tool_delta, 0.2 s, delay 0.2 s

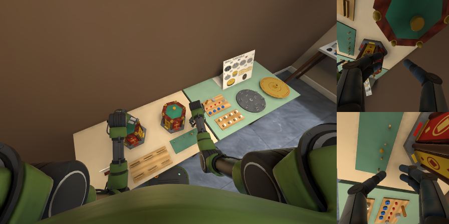R 215 892 395, -9 99 9, -77 -13 63, 28, tips 0 -23 145, 12 22 147, -12 22 147. L -244 724 367, 25 91 33, -80 0 60, 46, tips 0 32 146, 12 -31 146, -12 -31 147. Base. Head -3 60. Camera 1823, 0 87 50, 100 0 0

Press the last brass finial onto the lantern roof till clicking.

R532471545505498536501t500500500i500500500 L500500500500500500501t500500500i500500500m500499500 B500500500
